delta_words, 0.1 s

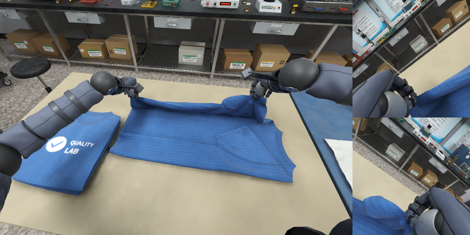R 287 380 433, 3 99 13, 21 -13 97, 0, tips 18 51 119, 21 61 126, 4 53 124, -13 51 121, -28 53 109. L -185 459 527, 3 98 19, -15 19 -97, 0, tips 17 -50 120, 19 -62 126, 4 -55 124, -12 -51 122, -28 -53 110. Base. Head -7 49. Camera 550, 0 75 66, 100 0 0

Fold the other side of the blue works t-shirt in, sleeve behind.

R left 3 down 12 near 18 cw 2t503525484i499473488m501491495r500500500l500500500 L left 1 down 5 near 8 tipaway 1 open 1t504474483i500527489m501510495r500499500l500500500 B500500500 E500500
